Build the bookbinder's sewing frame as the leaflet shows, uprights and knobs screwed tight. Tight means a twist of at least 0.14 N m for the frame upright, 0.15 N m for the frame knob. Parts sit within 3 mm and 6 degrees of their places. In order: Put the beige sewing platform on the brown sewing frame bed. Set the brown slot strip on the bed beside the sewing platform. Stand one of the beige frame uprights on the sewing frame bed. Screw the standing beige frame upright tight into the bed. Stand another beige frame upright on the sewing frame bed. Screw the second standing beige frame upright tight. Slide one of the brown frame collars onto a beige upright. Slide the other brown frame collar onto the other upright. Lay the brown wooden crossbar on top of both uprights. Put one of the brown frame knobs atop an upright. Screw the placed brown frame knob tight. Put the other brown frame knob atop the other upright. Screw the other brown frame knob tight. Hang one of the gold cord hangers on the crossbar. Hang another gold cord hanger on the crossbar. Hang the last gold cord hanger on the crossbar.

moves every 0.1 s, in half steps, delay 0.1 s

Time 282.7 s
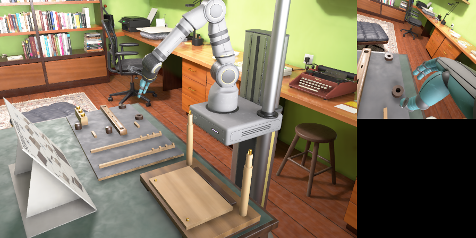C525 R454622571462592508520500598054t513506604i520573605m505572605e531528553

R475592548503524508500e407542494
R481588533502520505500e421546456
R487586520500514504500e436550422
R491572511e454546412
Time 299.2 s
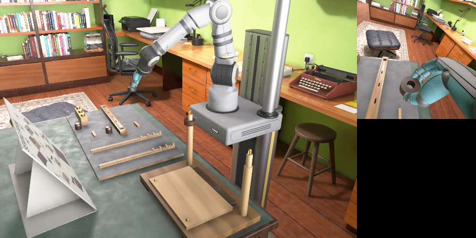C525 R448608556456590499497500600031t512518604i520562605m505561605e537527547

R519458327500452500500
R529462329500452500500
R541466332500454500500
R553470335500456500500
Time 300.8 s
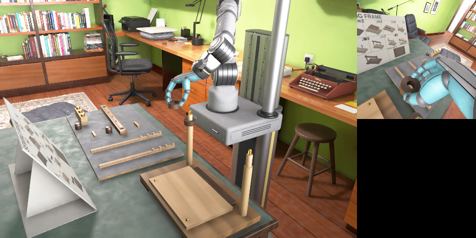C525 R501591467476590463416500554031t512518604i520562605m505561605e546527546

R630480393500450500500
R614482375498452499500
R599486360499456497500
R592490350499460497500
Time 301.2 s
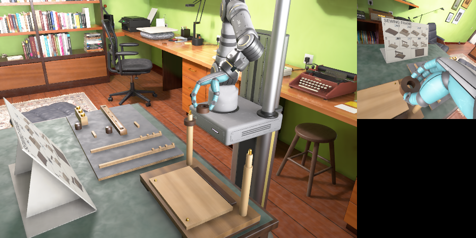C525 R521588449486590459405499531031t512518604i520562605m505561605e549528539

R589494347498462499500e537544396
R587498346498466499500
R586506350497468501500
R579518360498472499500
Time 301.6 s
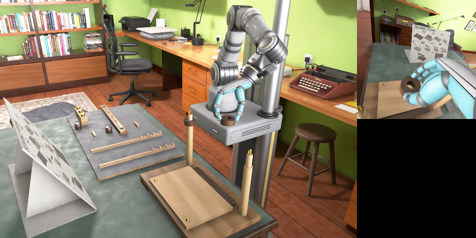C525 R535587425494590457401500513031t512518604i520562605m505561605e555536522

R559534395498478499500
R536546433
R514540467
R504526486t501516497
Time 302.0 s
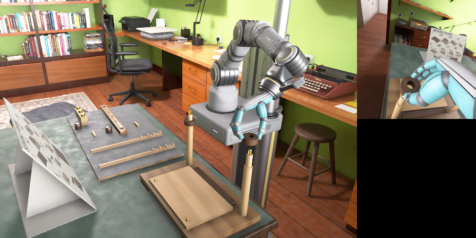C525 R543593411499590457400500503031t512518604i520562605m505561605e558545511

hold
hold
hold
Rt501515497i499491498
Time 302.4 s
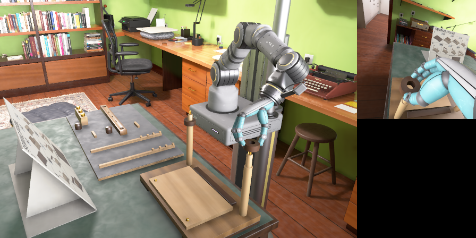C525 R544595411499590456400500503031t512517605i520561605m505561605e558546510

Rt501514497m500494498
Rt501513497i499492498
Rt502512497
hold
R497498503t502514497
Rt502516496i499491498m500493498
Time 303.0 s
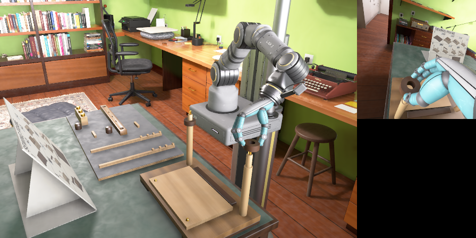C525 R543595411499590456400500503031t512517604i520561605m505560605e558546510

Rt502517496
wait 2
R498506505501500503500
R496514509503500503500
R498522510
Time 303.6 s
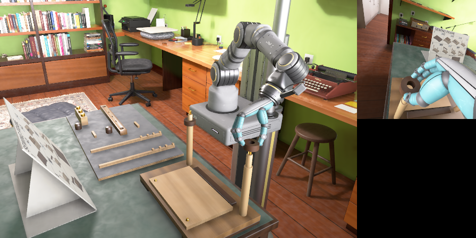C525 R543595411498590457400500503031t512517604i520561605m505560605e558546510

R497526507
R498526504
R497528501
R497536501
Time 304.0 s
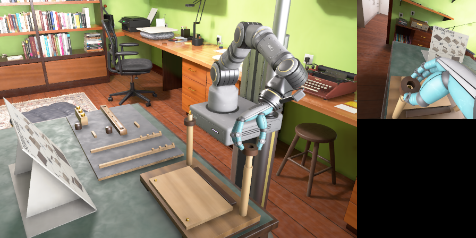C525 R543600412497591458400499503031t512517604i520561605m505560605e559546510

R497544501
R497548501
R497546501
R497532501
